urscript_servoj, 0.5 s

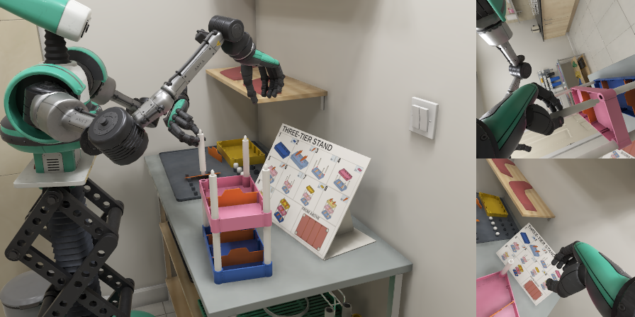R joints 79 53 -40 89 87 -82 -10, 552 -247 442, 12 10 -99, 75 64 16, 29, tips 15 25 124, 21 69 125, 4 69 125, -12 70 122, -28 72 109. L joints 50 27 -55 121 71 -50 -82, 392 -136 304, 65 -59 -48, 67 74 0, 12, tips 15 -32 125, 24 -58 126, 7 -61 125, -10 -42 57, -22 -41 52. Torso joints 325. Base. Camera 332 -1375 694, 13 93 -34, 99 -15 -4
servoj([1.3705, 0.9265, -0.6957, 1.5572, 1.5250, -1.4397, -0.1683]) # right
rq_move(177) # right
set_thumb([0.015, 0.025, 0.124]) # right
set_index([0.021, 0.069, 0.125]) # right
set_middle([0.004, 0.069, 0.125]) # right
set_ring([-0.012, 0.070, 0.122]) # right
set_little([-0.028, 0.072, 0.109]) # right
servoj([0.8768, 0.4775, -0.9592, 2.1049, 1.2453, -0.8716, -1.4315]) # left
rq_move(224) # left
set_thumb([0.015, -0.032, 0.125]) # left
set_index([0.024, -0.058, 0.126]) # left
set_middle([0.007, -0.061, 0.125]) # left
set_ring([-0.010, -0.042, 0.057]) # left
set_little([-0.022, -0.041, 0.052]) # left
set_torso([0.325])
set_base([0.000, 0.000, 0.0000])

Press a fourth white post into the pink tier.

servoj([1.3697, 0.9269, -0.6951, 1.5569, 1.5260, -1.4392, -0.1687]) # right
rq_move(176) # right
set_index([0.021, 0.069, 0.126]) # right
set_little([-0.027, 0.072, 0.109]) # right
servoj([0.8822, 0.4568, -0.9676, 2.0832, 1.2577, -0.8653, -1.4554]) # left
rq_move(255) # left
set_thumb([0.016, -0.040, 0.123]) # left
set_index([0.023, -0.053, 0.124]) # left
set_middle([0.006, -0.057, 0.123]) # left
set_ring([-0.011, -0.042, 0.057]) # left
set_little([-0.021, -0.041, 0.053]) # left
set_base([0.000, 0.000, 0.0004])
